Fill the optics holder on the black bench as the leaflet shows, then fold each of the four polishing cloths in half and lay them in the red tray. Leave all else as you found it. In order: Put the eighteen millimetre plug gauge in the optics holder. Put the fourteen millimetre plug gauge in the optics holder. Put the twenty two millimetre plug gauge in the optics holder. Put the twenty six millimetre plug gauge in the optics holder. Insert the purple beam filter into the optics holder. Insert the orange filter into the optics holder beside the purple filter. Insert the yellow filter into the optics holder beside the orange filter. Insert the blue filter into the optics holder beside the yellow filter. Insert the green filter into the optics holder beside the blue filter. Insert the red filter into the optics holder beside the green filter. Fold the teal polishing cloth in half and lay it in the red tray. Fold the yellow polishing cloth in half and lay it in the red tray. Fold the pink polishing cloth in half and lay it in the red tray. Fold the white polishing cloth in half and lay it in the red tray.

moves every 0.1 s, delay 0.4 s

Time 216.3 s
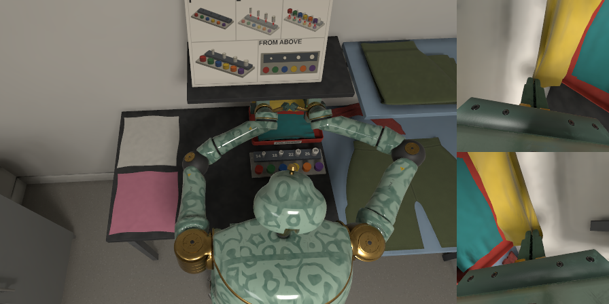C563 R579760443495553585497415553002e641718356 L531759442495552585502585448002e473749361

Re498532500
Re496532500
Re494533500
Re491533499
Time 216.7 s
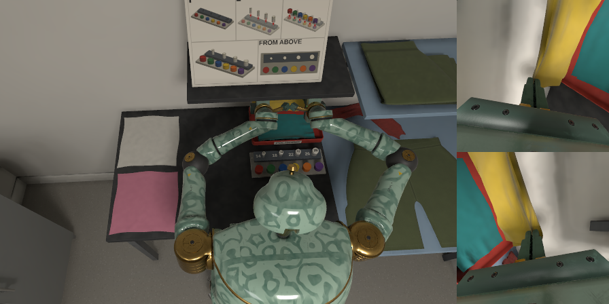C563 R579760443495553585497415553002e643731356 L531759442495552585502586448002e473750361

R500499499e492524499
Re496511500
hold
hold
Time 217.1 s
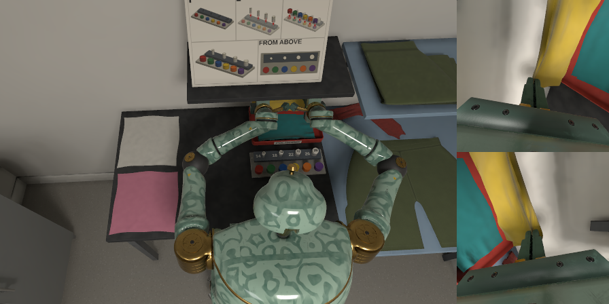C563 R579760443495553585497415553002e641744356 L531759442495552585502586448002e473750361

hold
hold
hold
hold
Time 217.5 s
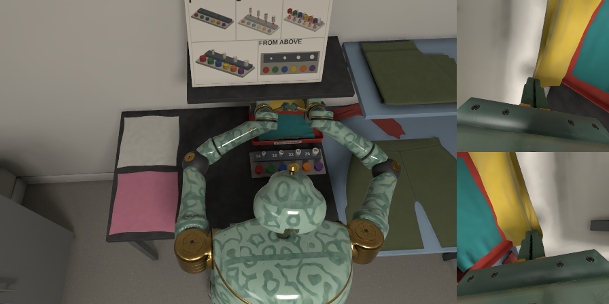C563 R579760443495552585497415552002e639751356 L531759442495552585502586448002e473750361

hold
hold
hold
R505499502 L504499501
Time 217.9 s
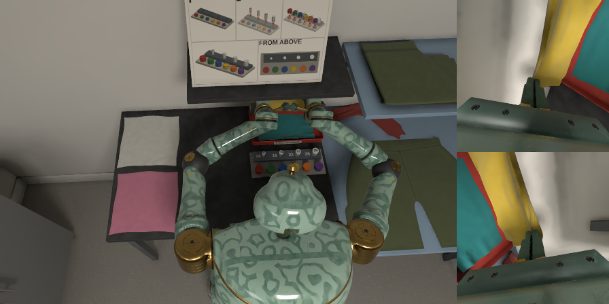C563 R579760443495552585497415552002e639751356 L531759442495552585502586448002e473750361

R510499504 L509499504
R516500508 L515500507
R518501510 L517501509500500499500
R514502511499500499500 L513503510499500499500
R509504511498500499500 L508505510498500499500
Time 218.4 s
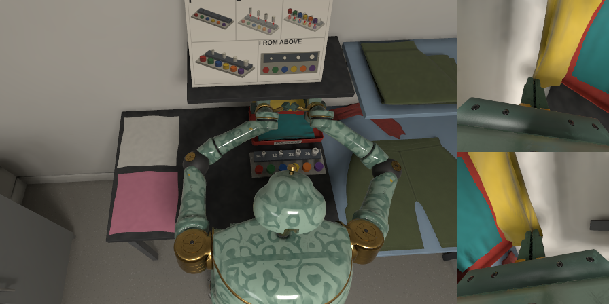C563 R580760443495552585497415552002e640751356 L532759442495552585502585448002e473749361

R503508510497500500500 L503509509497500500500
R500513508497500500500 L501512507497500500500
R500513505498500500500 L499512505497500500500
R500509503498500500500 L499509503
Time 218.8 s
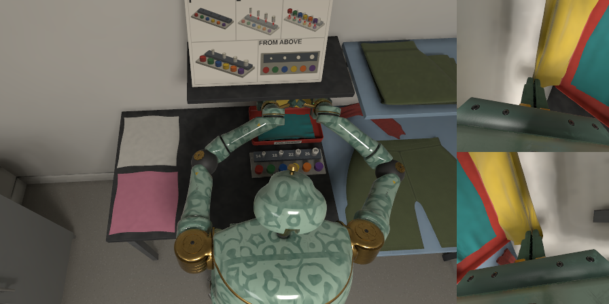C563 R586761448495553584497415553002e642750355 L538760447495553585503585447002e481747362

hold
R500500500
L500499499
hold
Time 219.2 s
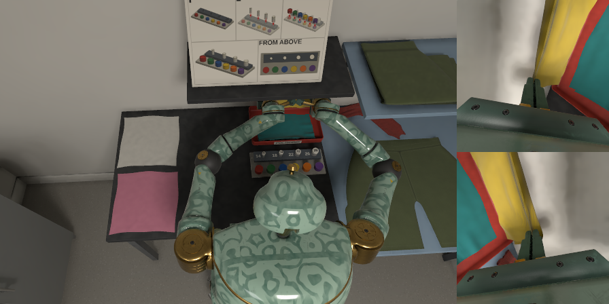C563 R587766451495557582497418556002e640751356 L538765450495557582503582443002e484747362

hold
hold
hold
R499499498
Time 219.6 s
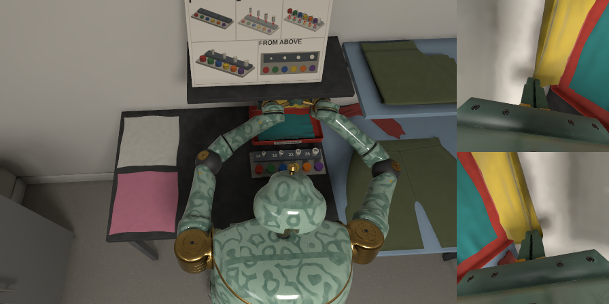C563 R587767451495557582497418557002e639751356 L538766450495557582503582443002e484747362

hold
R500499499
hold
hold
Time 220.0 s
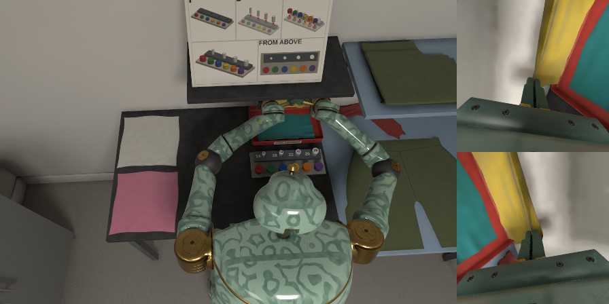C563 R587767451495557582497418557002e639751356 L538766450495557582503582443002e484747362

hold
hold
hold
hold
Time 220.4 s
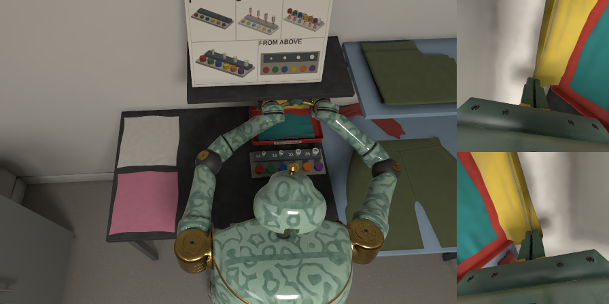C563 R587767451495557582497418557002e639751356 L538766450495557582503582443002e484747362

hold
hold
hold
hold
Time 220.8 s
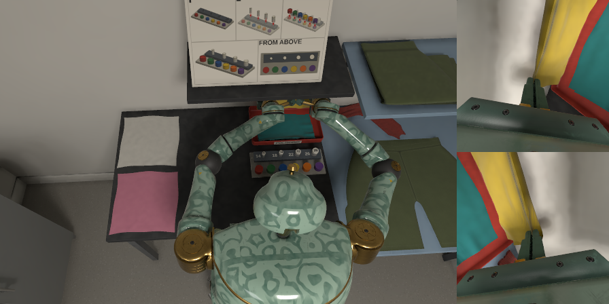C563 R587767451495557582497418557002e639751356 L538766450495557582503582443002e484747362

hold
hold
hold
hold
